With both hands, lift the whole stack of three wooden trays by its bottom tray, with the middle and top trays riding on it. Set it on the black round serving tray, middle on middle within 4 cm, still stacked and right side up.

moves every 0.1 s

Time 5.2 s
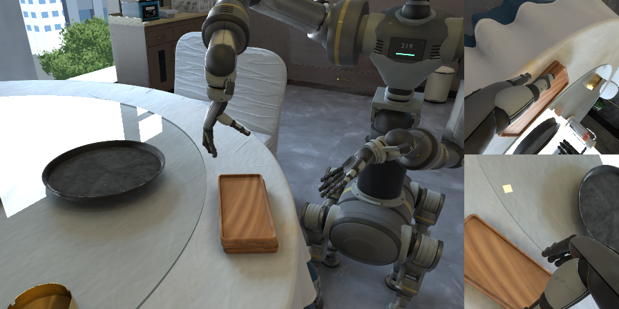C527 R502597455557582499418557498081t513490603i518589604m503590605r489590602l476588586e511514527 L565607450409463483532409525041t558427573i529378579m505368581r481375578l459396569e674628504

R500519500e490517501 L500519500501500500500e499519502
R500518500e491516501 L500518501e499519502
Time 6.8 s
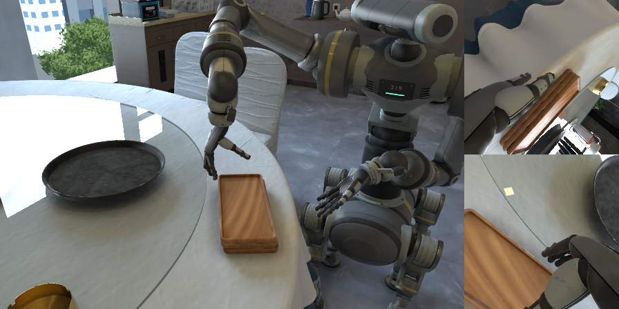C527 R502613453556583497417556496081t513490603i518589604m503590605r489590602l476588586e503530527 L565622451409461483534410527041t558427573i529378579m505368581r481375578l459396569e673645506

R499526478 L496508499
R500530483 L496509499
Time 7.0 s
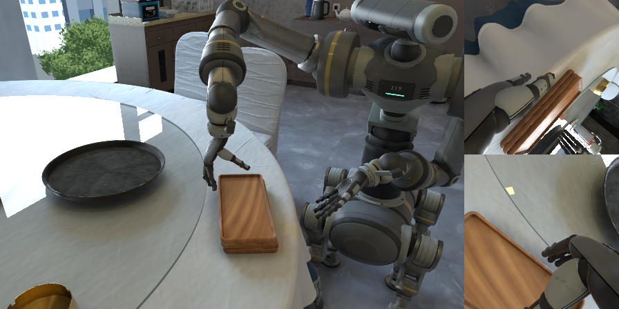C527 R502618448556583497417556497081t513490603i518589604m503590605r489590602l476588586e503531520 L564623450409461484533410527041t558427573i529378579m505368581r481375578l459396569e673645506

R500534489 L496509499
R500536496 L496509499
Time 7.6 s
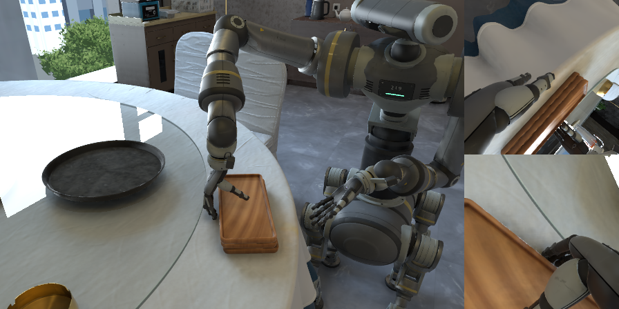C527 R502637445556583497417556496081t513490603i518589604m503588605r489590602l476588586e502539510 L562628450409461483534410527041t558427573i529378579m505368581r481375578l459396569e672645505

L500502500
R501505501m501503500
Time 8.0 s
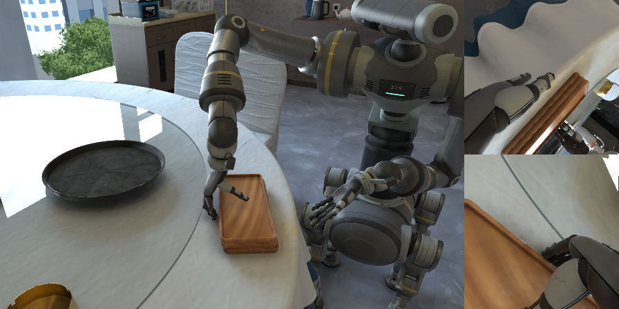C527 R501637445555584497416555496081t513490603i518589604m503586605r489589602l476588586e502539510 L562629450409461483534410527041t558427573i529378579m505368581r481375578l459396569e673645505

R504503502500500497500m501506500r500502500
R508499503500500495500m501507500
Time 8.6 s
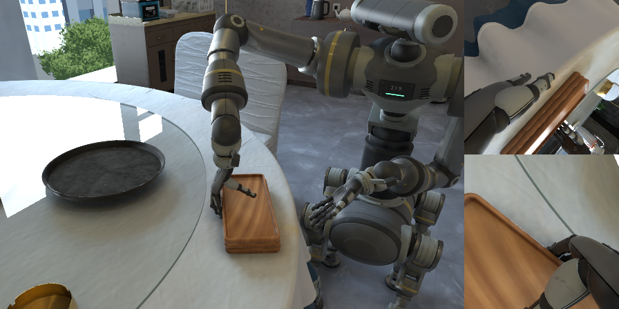C527 R508635446561579497421561497081t513490603i518591604m504593605r490591602l476588586e502539512 L562629450409462484533410527041t558427573i529378579m505368581r481375578l459396569e672645505

R526500501501500491500m499499501
R527500501501500490500i500498501
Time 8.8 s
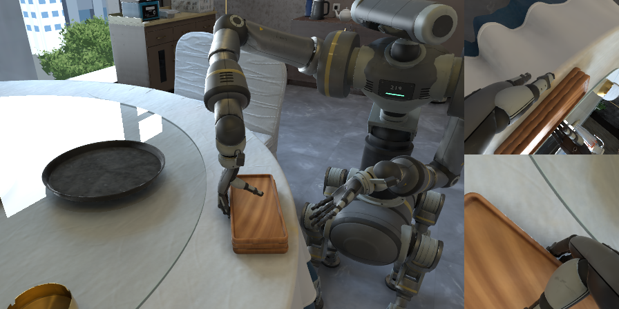C527 R511635446564577497423564497081t513490603i518591604m504593605r490590602l476588586e502539512 L562628450409461484533410527041t558427573i529378579m505368581r481375578l459396569e672645505

R527500502500500490500m499498501
R528499502500500490500i500497501
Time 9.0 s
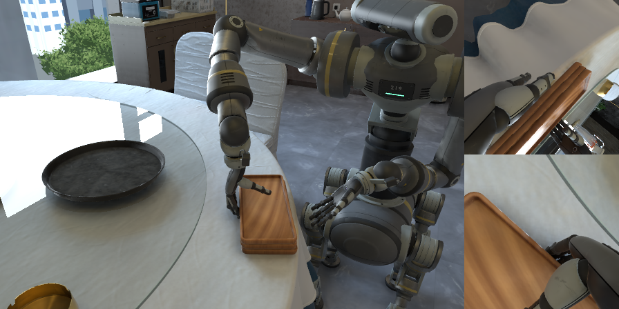C527 R518634446570572497428570497081t513490603i518591604m503592605r490590602l476588586e501540512 L562629450409461484533410527041t558427573i529378579m505368581r481375578l459396569e672645505

R526499502501500491500
R521500502501500493500m500498500
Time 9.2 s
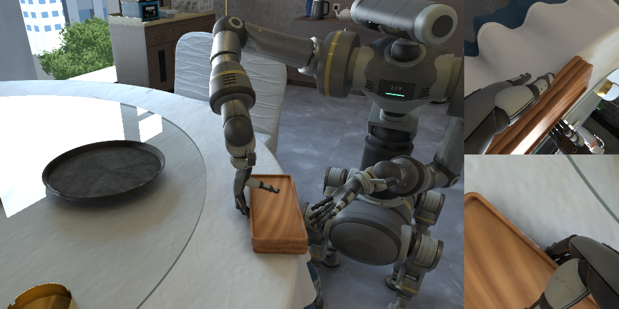C527 R524634446574567497433574498081t513490603i518590604m503591605r490590602l476588586e501540512 L562629450409461483533410527041t558427573i529378579m505368581r481375578l459396569e672645505

R510495501500500495500m500498500
R497486500
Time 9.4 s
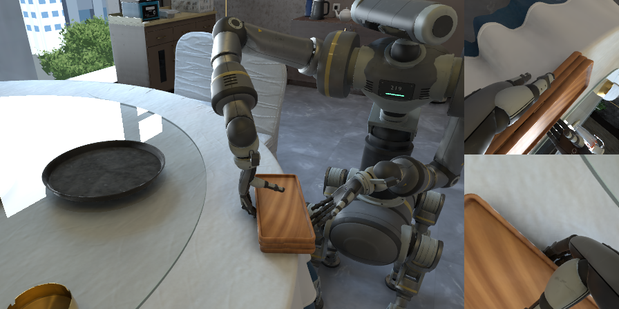C527 R526633446576565497435576498081t513489603i518590604m503591605r490590602l476588586e501541513 L562629450409462484533410527041t558427573i529378579m505368581r481375578l459396569e672645505

R490473500500500500500
R490460500500502504500 L500500500
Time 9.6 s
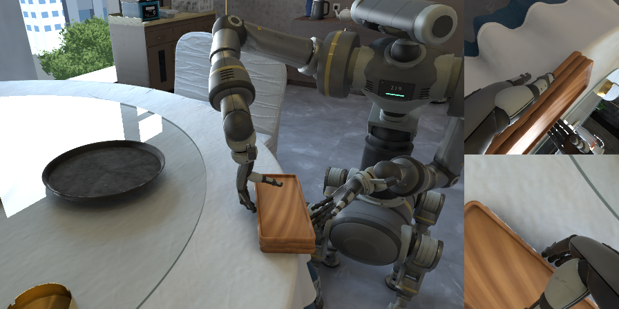C527 R524628446576565497435576498081t513490603i518588605m503590605r490590602l476588586e501539516 L562629450409461484533410527041t558427573i529378579m505368581r481375578l459396569e672645505

R488457503501503507500i500501500
R479462509502504508500 L500500500
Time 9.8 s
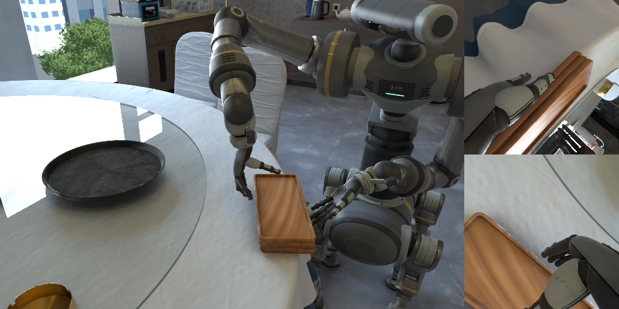C527 R522620446574567496432574499081t513490603i518588605m503589605r490590602l476588586e502533519 L562628450409461484534410527041t558427573i529378579m505368581r481375578l459396569e672645505

R468475514501504509500
R460489517501504510500
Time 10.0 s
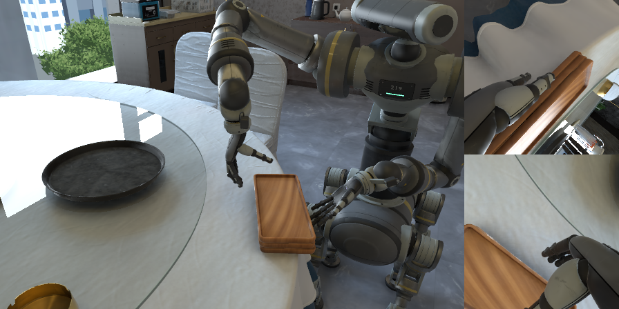C527 R515612450568573494427568502081t513489603i518589604m503589605r490590602l476588586e503531525 L562628450409461484534410527041t558427573i529378579m505368581r481375578l459396569e672645505

R457500519501504510500
R456504520501504510500
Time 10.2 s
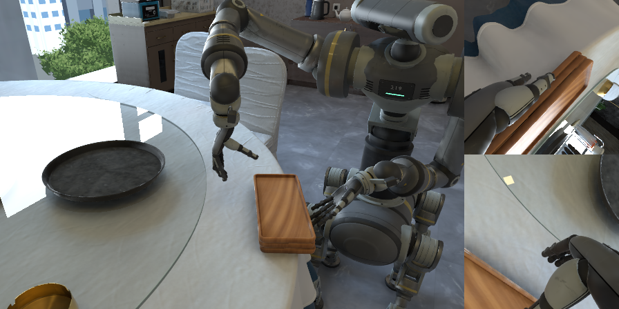C527 R505612454562578492422562505081t513489603i518589604m503589605r490590602l476588586e503531529 L562628450409461484534410527041t558427573i529378579m505368581r481375578l459396569e672645505

R456505520501504510500
R456504520502504510500
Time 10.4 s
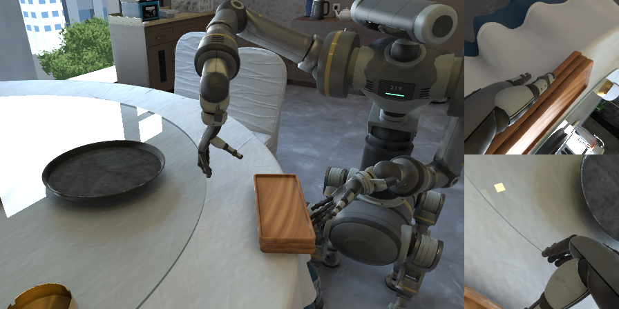C527 R495613458555583491418556508081t513489603i518589604m503589605r490590602l476588586e502532533 L562628450409461484533410527041t558427573i529378579m505368581r481375578l459396569e672645505

R456505520502505510500
R456505520501505510500e498507512
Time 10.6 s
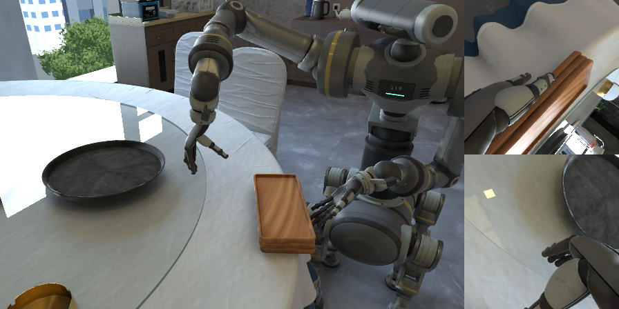C527 R488614461551586491415551511081t513489603i518589604m503589605r490590602l476588586e502533535 L562628450409461484534410527041t558427573i529378579m505368581r481375578l459396569e672645505

R457505520501504510500e498508512
R457505520501504510500e498508510
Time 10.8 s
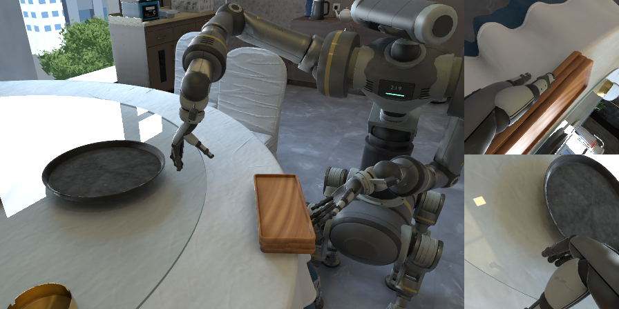C527 R476615467542590490411543515081t513489603i518589604m503589605r490590602l476588586e502535538 L562628450409461484533410527041t558427573i529378579m505368581r481375578l459396569e672645505

R456505519501504510500
R456504519501505510500
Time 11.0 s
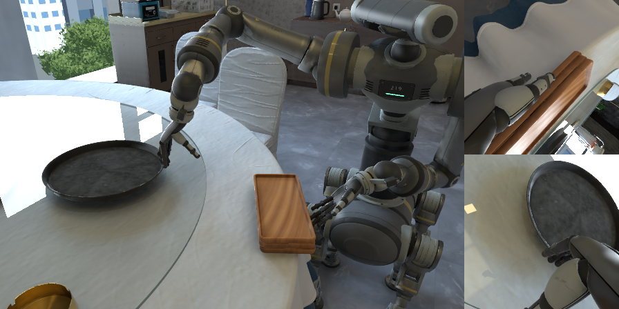C527 R466616471535593489409537518081t513489603i518589604m503589605r490590602l476588586e501536540 L562628450409461484534410527041t558427573i529378579m505368581r481375578l459396569e672645505

R461505518501504509500
R469504514501503507500
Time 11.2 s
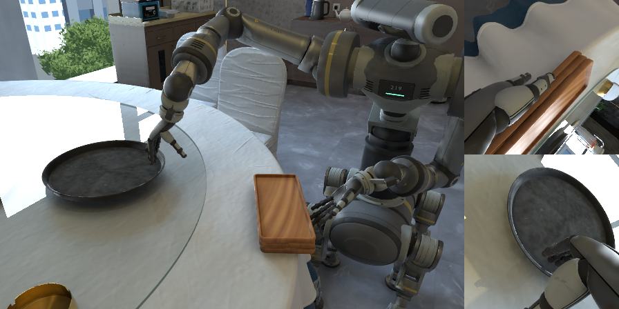C527 R457617475528595489407530521081t513489603i518589604m503589605r490590602l476588586e501537540 L562628450409461484534410527041t558427573i529378579m505368581r481375578l459396569e672645505

R480502509501502505500
R492501504
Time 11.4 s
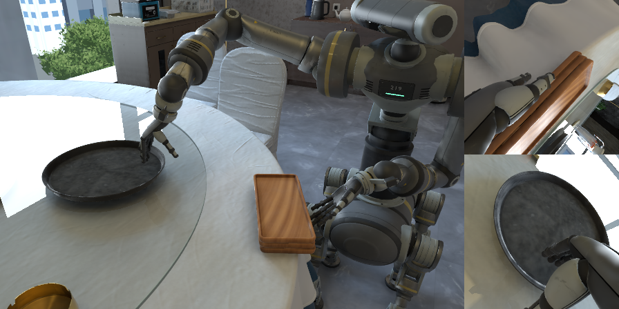C527 R452618477525596489406527523081t513489603i518589604m503589605r490590602l476588586e501538540 L562628450409462484533410527041t558427573i529378579m505368581r481375578l459396569e672645505

hold
R500500500
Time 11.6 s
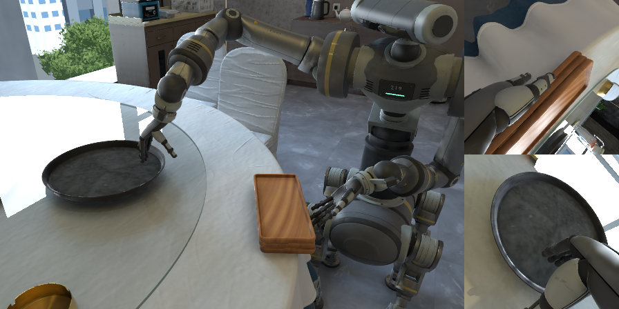C527 R451618478524596489406526523081t513489603i518589604m503589605r490590602l476588586e501538540 L562628450409461484533410527041t558427573i529378579m505368581r481375578l459396569e672645505

hold
R501502496500501500500
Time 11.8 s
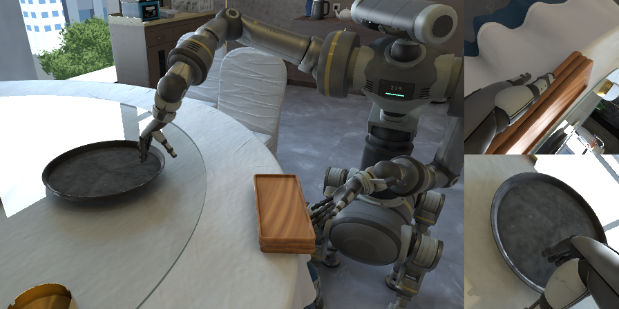C527 R451618478524596489406526523081t513489603i518589604m503589605r490590602l476588586e501538540 L562628450409461483533410527041t558427573i529378579m505368581r481375578l459396569e672645505

R502508490500503500500
R503514486500505500500
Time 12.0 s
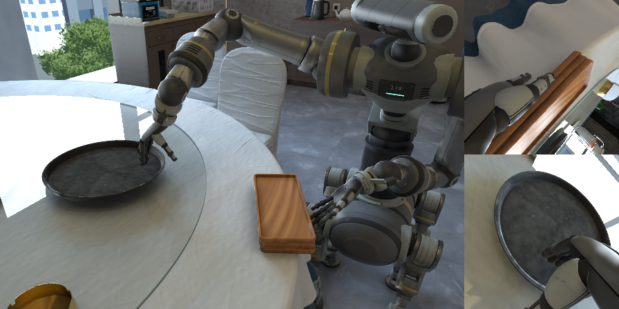C527 R452619476524596488407526525081t513489603i518589604m503589605r490590602l476588586e500538537 L562628450409461483533410527041t558427573i529378579m505368581r481375578l459396569e672645505

R503518485500507500500
R504519487500507500500
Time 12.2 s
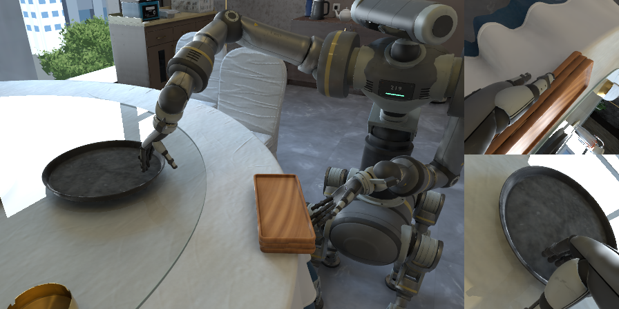C527 R452624472523596487409526531081t513489603i518589604m503589605r490590602l476588586e500538532 L562629450409462483533410527041t558427573i529378579m505368581r481375578l459396569e672645505

R503519492500505500500
R504515495499504500500
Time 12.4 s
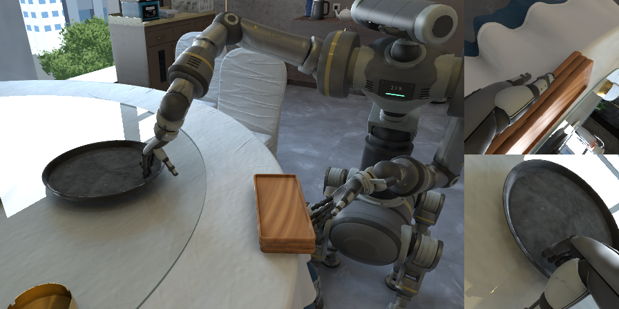C527 R453628470523596486410526534081t513489603i518589604m503589605r490590602l476588586e500539528 L562629450409462483533410527041t558427573i529378579m505368581r481375578l459396569e672645505

R509508496
R515501494500500501500
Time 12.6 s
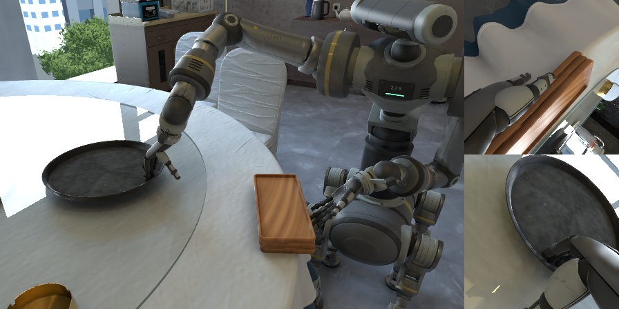C527 R456630469522596485410526535081t513489603i518589604m503589605r490590602l476588586e499540527 L562628450409462483533410527041t558427573i529378579m505368581r481375578l459396569e672645505

R518499493
R521500492
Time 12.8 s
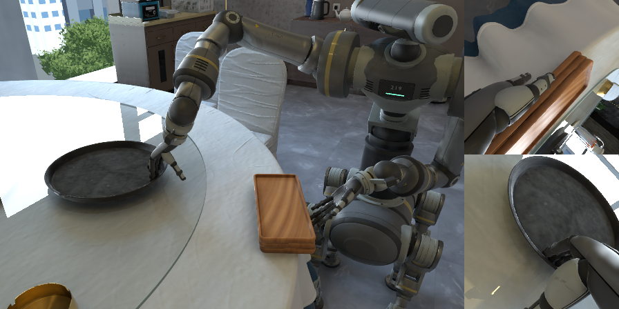C527 R460629468522597486410525535081t513489603i518590604m503590605r490590602l476588586e500538526 L562628450409461483534410527041t558427573i529378579m505368581r481375578l459396569e672645505

R526501490
R530500488
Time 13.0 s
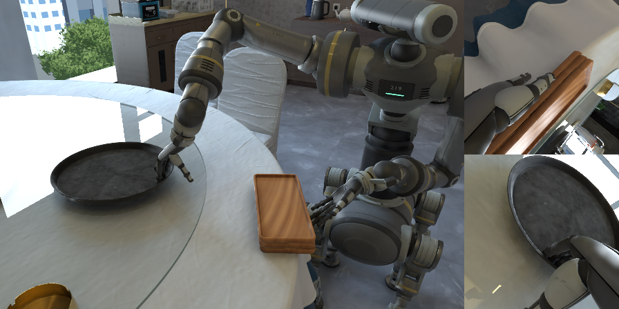C527 R464629466522597486410525535081t513489603i518590604m503590605r490590602l476588586e501536525 L562628450409461483533410527041t558427573i529378579m505368581r481375578l459396569e672645505

R532500487
R531500488
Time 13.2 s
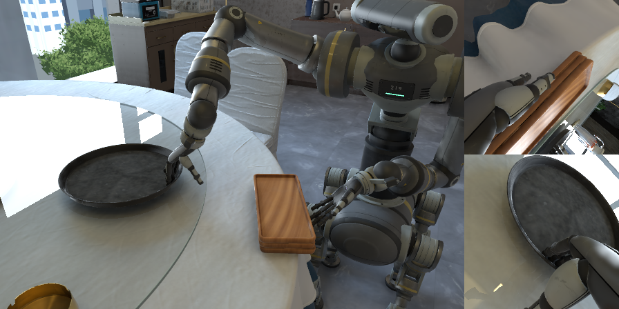C527 R472629463521597486410525535081t513489603i518590604m503590605r490590602l476588586e502534523 L562628450409461483533410527041t558427573i529378579m505368581r481375578l459396569e672645505

R531500488500500499500
R531500488
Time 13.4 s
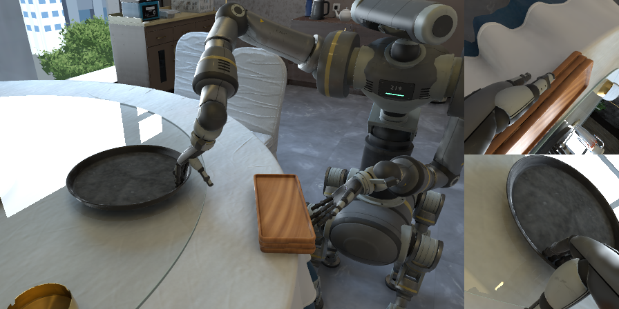C527 R479629460522597486410526535081t513489603i518590604m503590605r490590602l476588586e503533520 L562628450409461483533410527041t558427573i529378579m505368581r481375578l459396569e672645505

R532501488i500498501m501499500
R532501488
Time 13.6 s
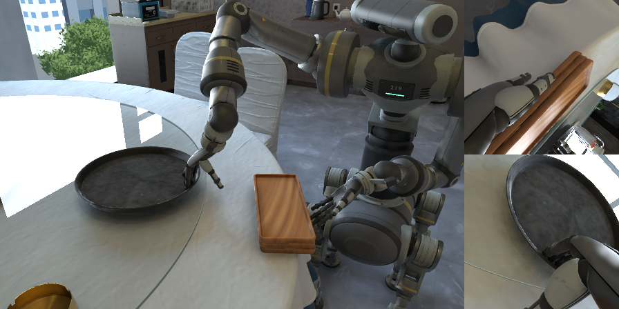C527 R486629457522597486410526535081t513489603i518590604m504590605r490590602l476588586e504531517 L562628450409461483533410527041t558427573i529378579m505368581r481375578l459396569e672645505

R531500488e504497487
R531501488m500499500e499506492
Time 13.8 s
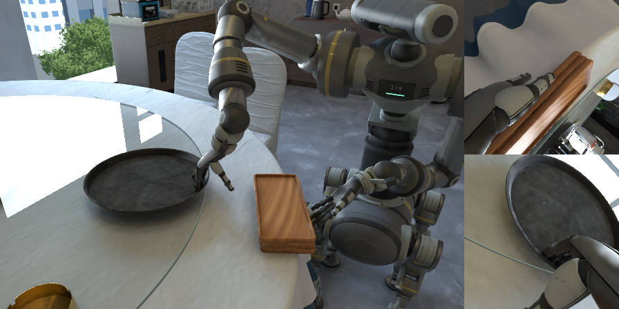C527 R491629455522597486410526535081t513489603i518589604m504590605r490590602l476588586e505530514 L562628450409461483534410527041t558427573i529378579m505368581r481375578l459396569e672645505

R531501488e498509492
R531501488e498510491
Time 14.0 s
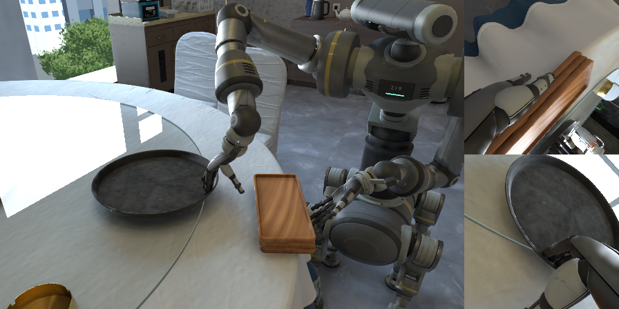C527 R500629452522597486410526535081t513489603i518589604m504590605r490590602l476588586e504532512 L561628450409461483534410527041t558427573i529378579m505368581r481375578l459396569e672645505

R532500487e500507488
R528501489e500508488
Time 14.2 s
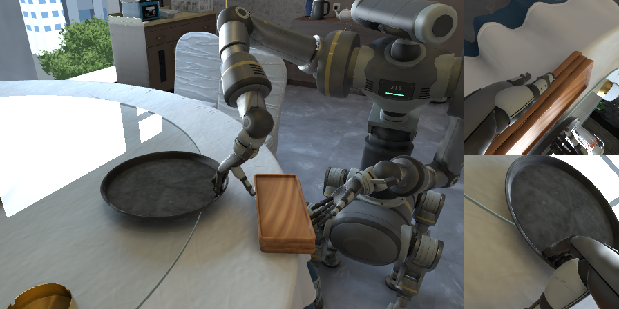C527 R506629449522597486410526535081t513489603i518589604m504590605r490590602l476588586e504534510 L562629450409462483533410527041t558427573i529378579m505368581r481375578l459396569e672645505

R520500492e500507491
R510498497e499504498
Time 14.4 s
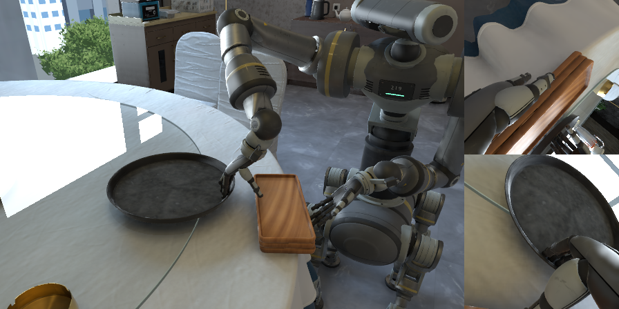C527 R510629448522597486410526535081t513489603i518589604m504590605r490590602l476588586e504535508 L562629450409462483533410527041t558427573i529378579m505368581r481375578l459396569e672645505

R500494500e498502505
R494488501500498498500
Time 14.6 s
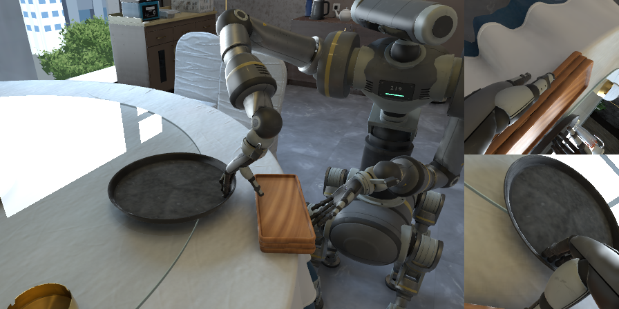C527 R510628448522596486410526535081t513489603i518588605m504589605r490590602l476588586e504535509 L562628450409461483533410527041t558427573i529378579m505368581r481375578l459396569e672645505

R494481501499495493500i500501500
R500480500498492489500
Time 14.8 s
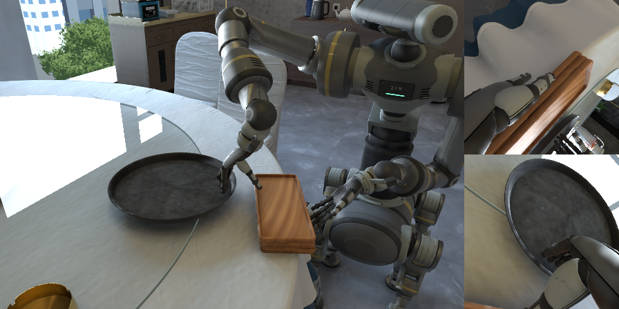C527 R509623448529595486410532530081t513489603i518588605m504589605r490590602l476588586e503535513 L562628450409461484534410527041t558427573i529378579m505368581r481375578l459396569e672645505

R509484499498490488500
R516491497498489487500m500501500
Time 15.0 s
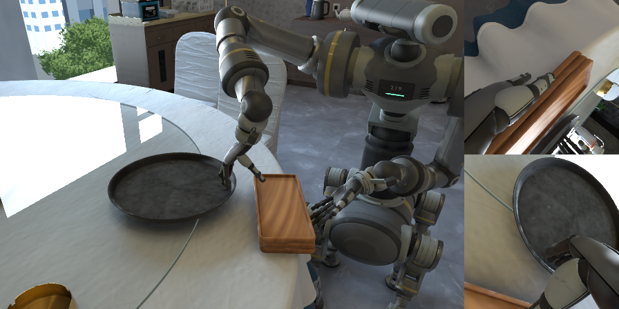C527 R511621448536592487411538525081t513489603i518588605m504589605r490590602l476588586e502535517 L562628450409461484534410527041t558427573i529378579m505368581r481375578l459396569e672645505

R520497496498489487500
R520502496498489487500 L497500499500501500500
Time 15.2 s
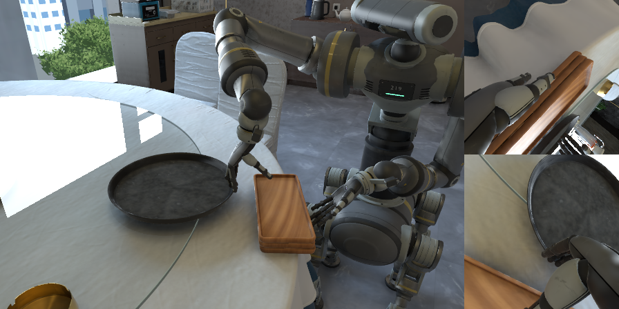C527 R515620447546588489414547517081t513489603i518588605m504590605r490590602l476588586e501536519 L562629450409461484533410527041t558427573i529378579m505368581r481375578l459396569e672645505

R521504496498490486500 L492500497500503500500
R519504496498491487500 L488501495500504500500
